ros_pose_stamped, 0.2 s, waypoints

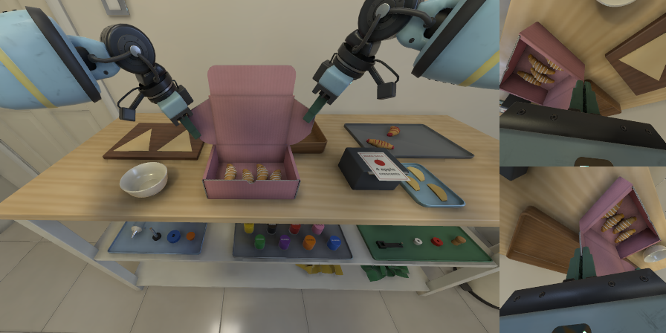R 641 -141 184, 26 31 -92, -82 58 -4, 3. L 635 161 135, 24 -30 -93, 82 58 2, 3. Base. Head 1 41. Camera 236 2 367, 75 2 -66, 2 -100 0
right_pose: {position: {x: 0.6405, y: -0.1412, z: 0.1843}, orientation: {x: -0.453, y: 0.868, z: 0.078, w: 0.188}}
right_gripper: {position: 0.0027}
left_pose: {position: {x: 0.6351, y: 0.1609, z: 0.1351}, orientation: {x: 0.454, y: 0.870, z: -0.079, w: 0.176}}
left_gripper: {position: 0.0027}
base: {forward: 0.0000, left: 0.0000, turn_left: 0.000}
head: {pan: 0.022, tilt: 0.721}

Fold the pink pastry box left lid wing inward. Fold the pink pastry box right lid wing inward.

right_pose: {position: {x: 0.6231, y: -0.1257, z: 0.1822}, orientation: {x: -0.265, y: 0.938, z: 0.037, w: 0.223}}
right_gripper: {position: 0.0045}
left_pose: {position: {x: 0.6169, y: 0.1430, z: 0.1330}, orientation: {x: 0.262, y: 0.941, z: -0.036, w: 0.211}}
left_gripper: {position: 0.0044}
base: {forward: -0.0004, left: 0.0006, turn_left: 0.000}
